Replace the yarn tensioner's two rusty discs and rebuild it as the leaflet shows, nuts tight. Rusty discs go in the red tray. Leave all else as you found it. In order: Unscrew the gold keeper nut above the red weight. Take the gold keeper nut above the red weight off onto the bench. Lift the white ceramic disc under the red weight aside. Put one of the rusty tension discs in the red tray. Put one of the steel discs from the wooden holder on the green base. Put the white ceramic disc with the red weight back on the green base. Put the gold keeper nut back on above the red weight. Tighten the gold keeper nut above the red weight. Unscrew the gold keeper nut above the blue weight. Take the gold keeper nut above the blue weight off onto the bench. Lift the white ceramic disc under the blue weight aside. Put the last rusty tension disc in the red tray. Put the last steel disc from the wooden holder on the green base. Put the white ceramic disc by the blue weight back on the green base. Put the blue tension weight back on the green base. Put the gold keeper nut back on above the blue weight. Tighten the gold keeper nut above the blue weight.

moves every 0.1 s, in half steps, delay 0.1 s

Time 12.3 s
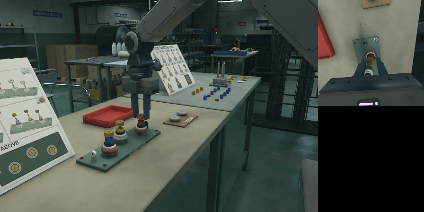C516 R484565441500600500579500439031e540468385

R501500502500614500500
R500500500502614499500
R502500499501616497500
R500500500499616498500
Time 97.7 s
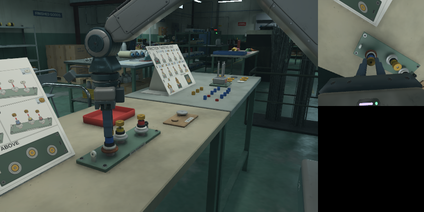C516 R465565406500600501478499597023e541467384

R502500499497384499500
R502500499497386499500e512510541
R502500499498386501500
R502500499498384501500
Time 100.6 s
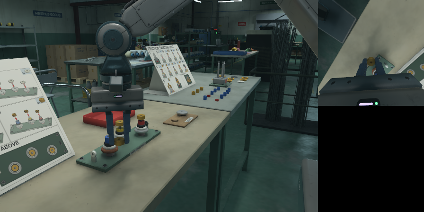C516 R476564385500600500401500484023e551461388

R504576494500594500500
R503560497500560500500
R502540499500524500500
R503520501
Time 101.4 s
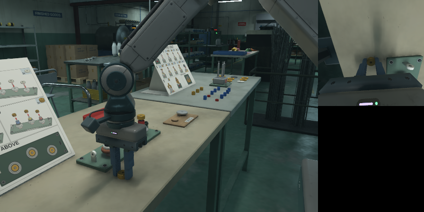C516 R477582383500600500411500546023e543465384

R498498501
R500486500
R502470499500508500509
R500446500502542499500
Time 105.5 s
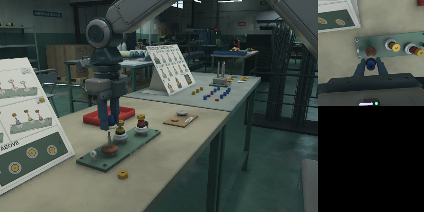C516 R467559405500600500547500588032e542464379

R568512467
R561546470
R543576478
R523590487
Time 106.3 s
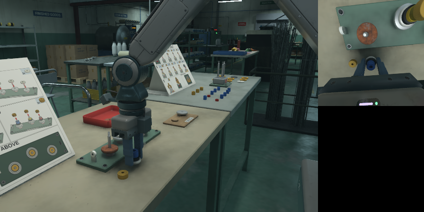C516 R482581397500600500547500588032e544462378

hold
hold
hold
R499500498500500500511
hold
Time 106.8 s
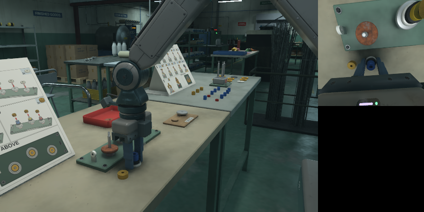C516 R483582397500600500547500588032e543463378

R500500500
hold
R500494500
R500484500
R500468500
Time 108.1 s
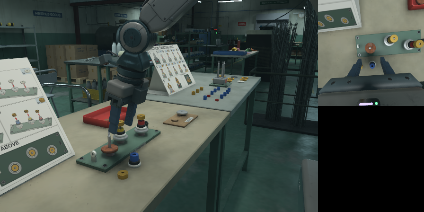C516 R472559402475596513547500588055e555453371

R471562518515502528500
R490572507513500525500
R500564500510500517500
R502544499504500509500
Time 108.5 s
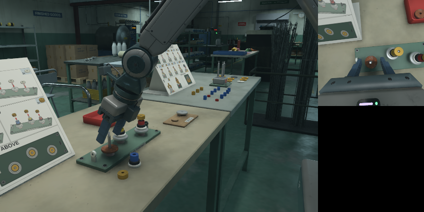C516 R464569407458588523547500588055e548457370

R500522500502500504500
R501506502501500502460
R500502500500500500460
R503502503500500500460
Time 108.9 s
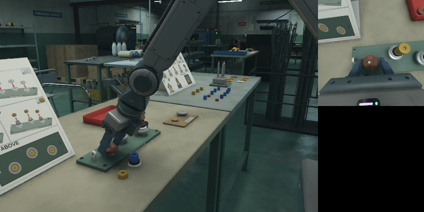C516 R464575406453585524547500588045e544459368

R501502502500500500490
R501502502502500499490
R501502502501500497490
hold
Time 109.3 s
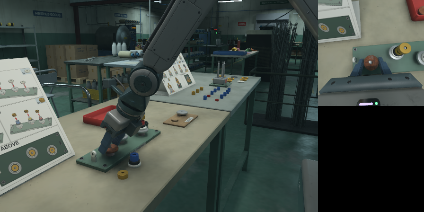C516 R464575406454585525547500588045e544459368

R501502502500500500500
hold
hold
hold
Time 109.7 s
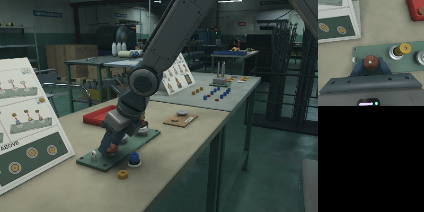C516 R464575406454585525547500588045e544459368

R501474502
R500446500
R501422497
R499420503
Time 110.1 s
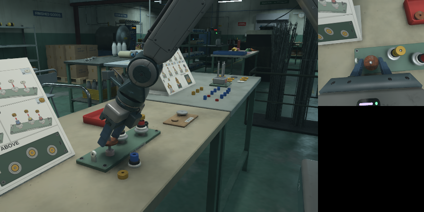C516 R464570406454585525547500588045e547457367

R497436528
R494454560
R492474594
R492484616
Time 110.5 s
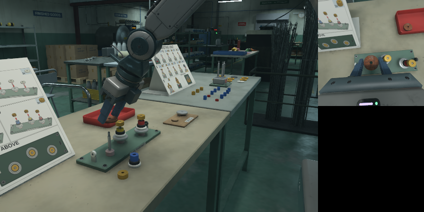C516 R464555415454585525547499588045e555453371

R492490627
R491494629
R490496628
R490498628
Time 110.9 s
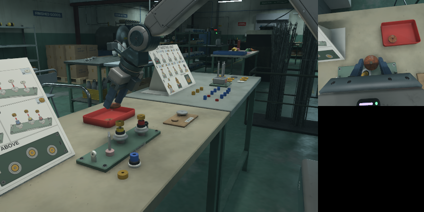C516 R462553442454586525547499588045e555458388

R493502629
R493508629499500503500
R492516627
R490526623
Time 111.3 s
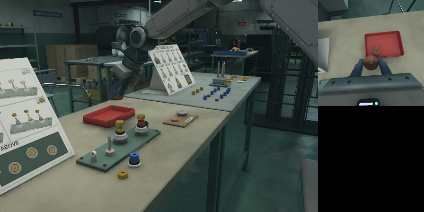C516 R460554466454586524547500588045e553470405

R491544614
R493560600
R494564564
R496554530
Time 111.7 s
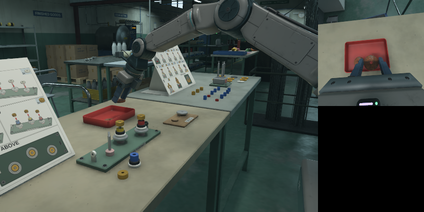C516 R459565492454586524547501588045e549490420

R499528507
R500508500
hold
R499500498500498500500
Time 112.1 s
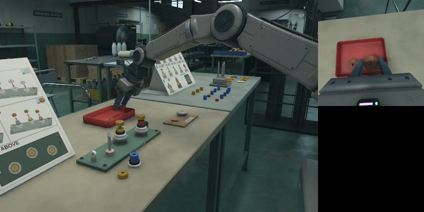C516 R458571494454585525547500588045e548496423

hold
hold
R502522499
R504544498
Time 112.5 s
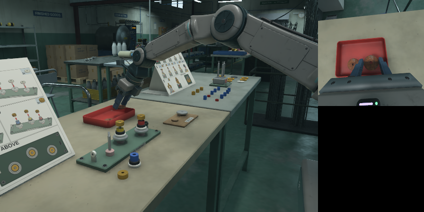C516 R458571494453585524546500589045e548497423

R502548499
R502534499
R501518497
hold
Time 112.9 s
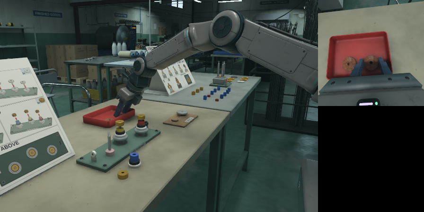C516 R459579494453585524546500589045e547500424

hold
R500498500500500500511
hold
R500494500
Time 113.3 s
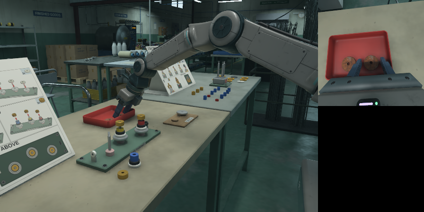C516 R459580494453585524546500589056e547500424

R500474500
R503448497499502498500
R521430479496512491500
R544432458490522483500
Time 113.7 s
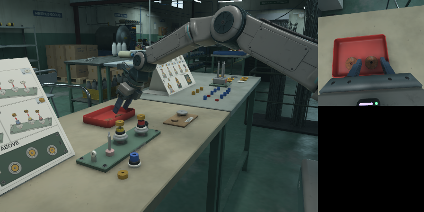C516 R459573494455586524548500588056e548497423

R577456438486528478500e517412450
R607484436482532475500
R632498466479534474500
R640502504478534475500
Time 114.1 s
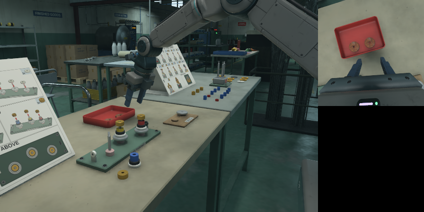C516 R477565482474594522565500576056e551480413

R640506537477534478500
R636508552475534479500
R630514557474534481500
R620522555475530483500
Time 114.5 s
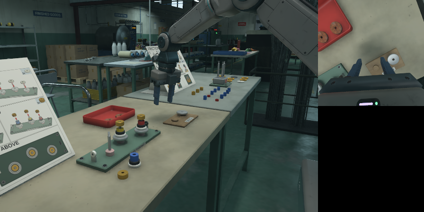C516 R506566489493599510582500558056e558477415

R587534541483520488500
R551538525493510494500
R522526510
hold
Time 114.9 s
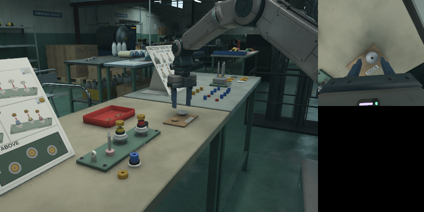C516 R522572497500600500589500546056e562484424

hold
hold
hold
R500512500
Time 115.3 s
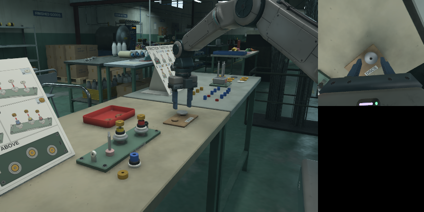C516 R523573497500600500589500546056e562485425

R500526500
R500534500
R500530500
R499518498
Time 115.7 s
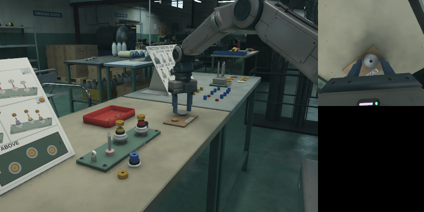C516 R523578497500600500589500547056e562487426

R499508498
hold
hold
R500500500498500501460
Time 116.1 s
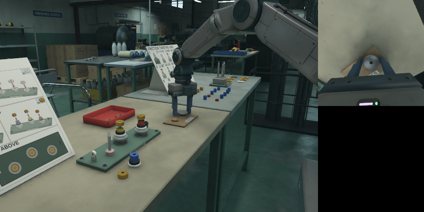C516 R522580497500600500589500547056e562487426

R500500500498500501460
R500500500500500500460
R500500500502500499490
R500500500500500500490
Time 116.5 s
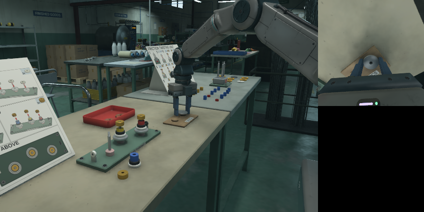C516 R522580497500600500588500547045e562488426

R500500500500500500490
hold
hold
hold
hold
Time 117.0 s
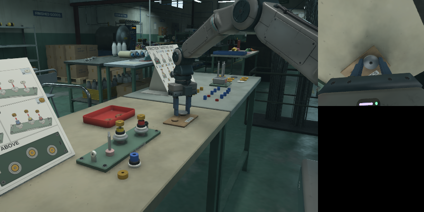C516 R523580497500600500589500547045e562488426

R500488500
R499472498500498500500
R490440483500492500500
R475414461500486500500
R458416431500482500500
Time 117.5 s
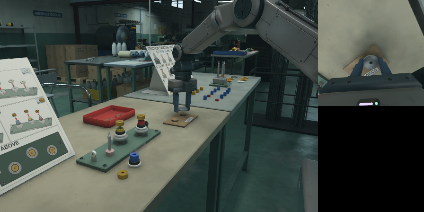C516 R522574496500600500587500549045e562484424

R443436409500480500500
R435458396499478498500
R432472390497478499500
R431482388498480501500
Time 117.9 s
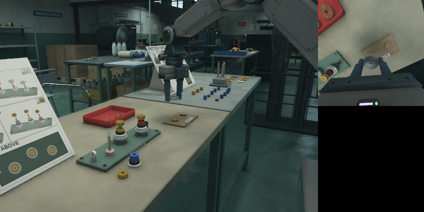C516 R512561481500600501581500559045e560471412

R431488388500480500500e486470451
R429492388500480500500
R429498389500480500500
R431500388500480500500
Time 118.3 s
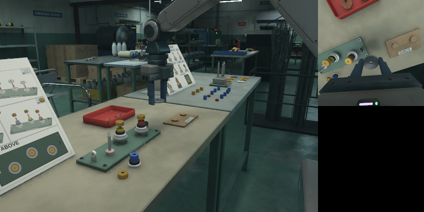C516 R496557454500600500569500572045e557465401

R430500387498478501500
R430502387498478501500
R429508389500480500500
R429512389500482500500
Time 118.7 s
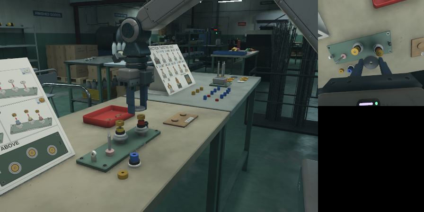C516 R481557430500600500557500582045e551463392

R435516396500484500500
R451522421500488500500
R470524448
R487518475498500501500
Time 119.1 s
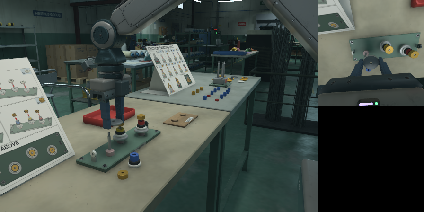C516 R467561409500600501547499588045e543465385

hold
hold
R500498500
hold
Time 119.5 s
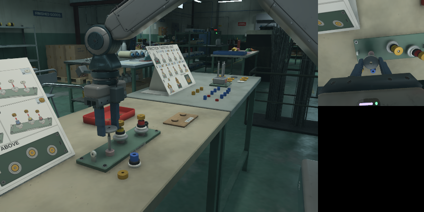C516 R465563406500600500547500588045e541466384

R500500500
R501504502
R501508502
R501510502
R500510500
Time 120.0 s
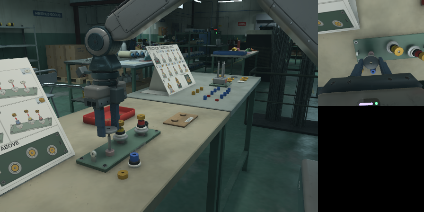C516 R465564406500600500547500588045e541467384

R500510500
R500512500
R500512500
R500508500
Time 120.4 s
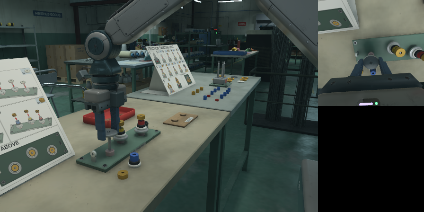C516 R465566406500600500547500588045e540468385

hold
hold
R500514500
R500528500
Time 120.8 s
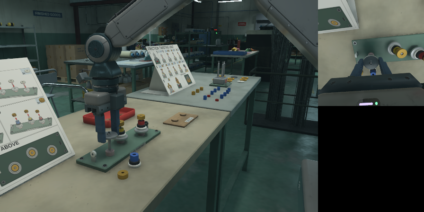C516 R465568406500600500547500588045e540468385

R501534502
R501534502
R501530502
R500522500
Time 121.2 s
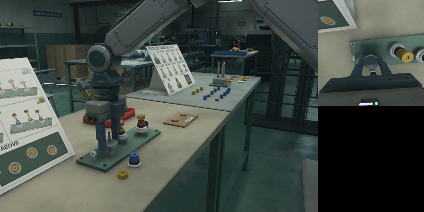C516 R465573406500600500547500588045e538470386

R501510502
hold
R500500500
hold
R500500500500500500511
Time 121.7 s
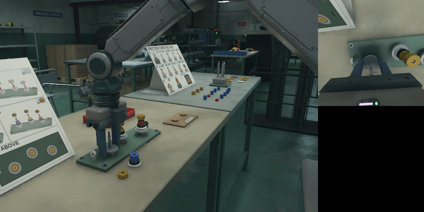C516 R465578406500600500547500588045e537472386

hold
hold
hold
R500496500
R500478500
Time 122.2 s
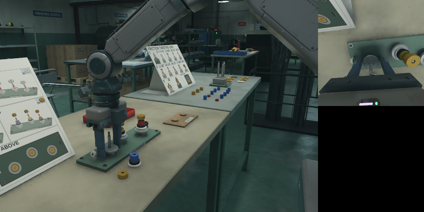C516 R465578406500600500547500588056e537472386

R500454500
R502430499
R505422498500500500487
R528438485
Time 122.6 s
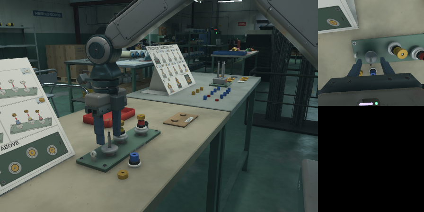C516 R466567406500600500547500588056e540468385

R556466472
R575504461e551456481
R578536460e540468486
R554556473e514488496
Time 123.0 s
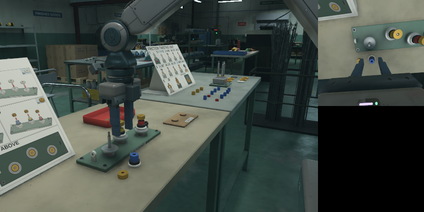C516 R478562400500600500547500588043e549459380

R525556487e491506504
R506538495e487510506
hold
hold
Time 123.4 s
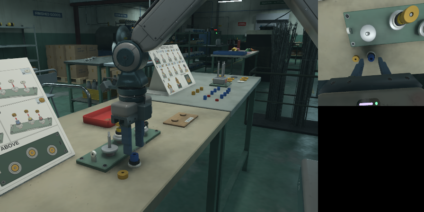C516 R483572397500600500547500588043e550458380

hold
R499520503
R501540502
R500550500502500499500
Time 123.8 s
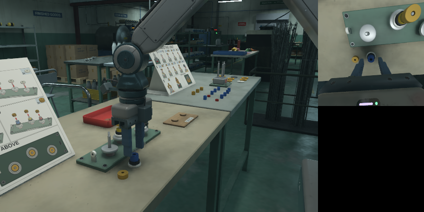C516 R483575397500600500547500588043e549459381

R500544500502500499495
R499528498500500500500
R500510500
R500502500
